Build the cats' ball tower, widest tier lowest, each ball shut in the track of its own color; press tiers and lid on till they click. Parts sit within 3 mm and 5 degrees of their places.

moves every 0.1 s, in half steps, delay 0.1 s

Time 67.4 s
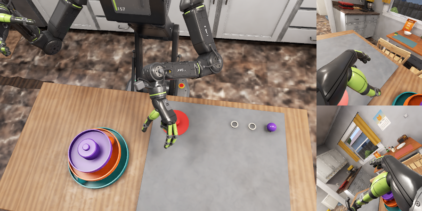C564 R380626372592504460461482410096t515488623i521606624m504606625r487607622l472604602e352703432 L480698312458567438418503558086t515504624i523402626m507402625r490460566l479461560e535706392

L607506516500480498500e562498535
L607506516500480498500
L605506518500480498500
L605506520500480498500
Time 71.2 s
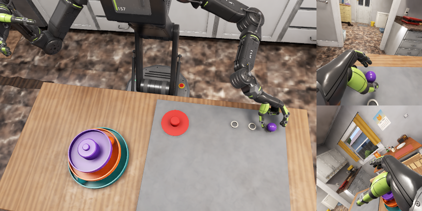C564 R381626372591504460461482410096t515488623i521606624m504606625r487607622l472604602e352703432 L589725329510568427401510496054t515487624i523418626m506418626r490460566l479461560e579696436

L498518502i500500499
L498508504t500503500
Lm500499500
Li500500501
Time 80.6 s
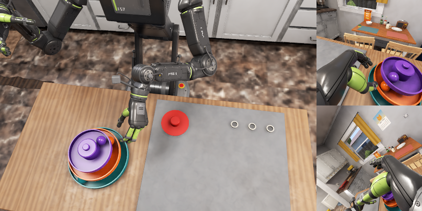C564 R381626372592504460461482410096t515488623i521606624m504606625r487607622l472604602e352703432 L450699318436571469463508593047t515484624i524423625m507423626r490459566l479461559e527704388

L604520532498514500500
L602518538500512502500
L601518545500510502500
L595518551498510500500e606466578
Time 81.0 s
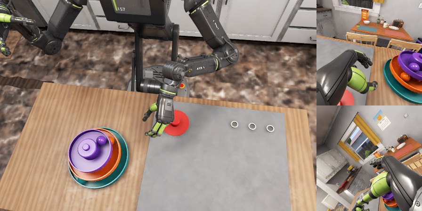C564 R380626372592504460461482410096t515488623i521606624m504606625r487607622l472604602e352703432 L471704326434570474472508596047t515484624i524423625m507423626r490459566l479461559e551705400

L591516559498510500500
L586516565500508500500
L578522566500508500500
L559530555
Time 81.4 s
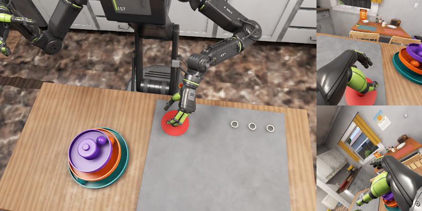C564 R381626372592504460461482410096t515488623i521606624m504606625r487607622l472604602e352703432 L490708339432570478478510597047t515484624i524423625m507423626r490459566l479461559e573695419

L536536536500504500500
L517530519
L506516508
hold
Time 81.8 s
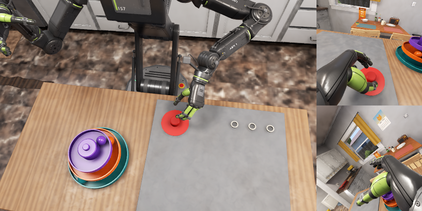C564 R381626372591504460461482410096t515488623i521606624m504606625r487607622l472604602e352703432 L497715345431570480481509598047t515484624i524423625m507423626r490459566l479461559e583685430

L500498502
hold
hold
hold
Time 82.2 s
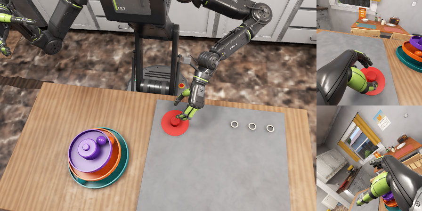C564 R381626372591504460461482410096t515488623i521606624m504606625r487607622l472604602e352703432 L497715345431570480481509598047t515484624i524423625m507423626r490459566l479461559e583685430

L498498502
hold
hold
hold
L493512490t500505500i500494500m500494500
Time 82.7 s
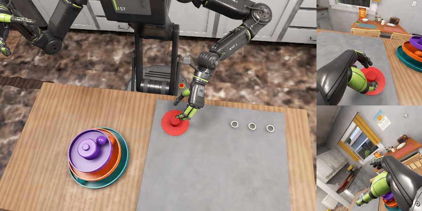C564 R381626372591504460461482410096t515488623i521606624m504606625r487607622l472604602e352703432 L497715345432570480481509598047t515484624i524423625m507423626r490459566l479461559e583685430

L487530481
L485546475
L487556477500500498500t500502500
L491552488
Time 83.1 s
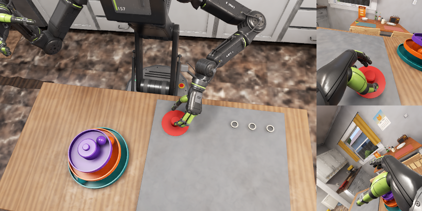C564 R381626372591504460461482410096t515488623i521606624m504606625r487607622l472604602e352703432 L495722341432570480481509598057t515489624i524417625m507417626r490459566l479461559e579693428

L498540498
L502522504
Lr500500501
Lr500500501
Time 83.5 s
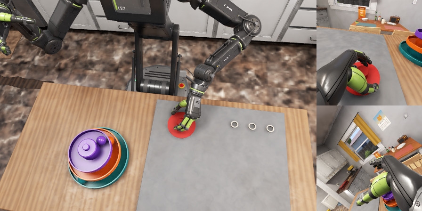C564 R381626372591504460461482410096t515488623i521606624m504606625r487607622l472604602e352703432 L495727340433571478481512597058t515489624i524417625m507417626r490460565l479461559e576698428

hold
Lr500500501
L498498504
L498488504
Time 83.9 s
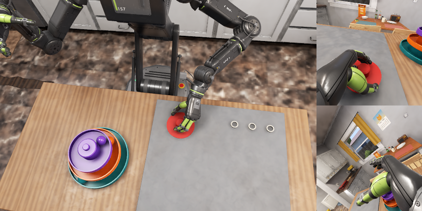C564 R381626371591504460461482410096t515488623i521606624m504606625r487607622l472604602e352703432 L494730340432571480481510598058t515490624i524417625m507416626r490460566l479461560e575698428

L498470502m499501499
L502446500
L508428498
L520442493
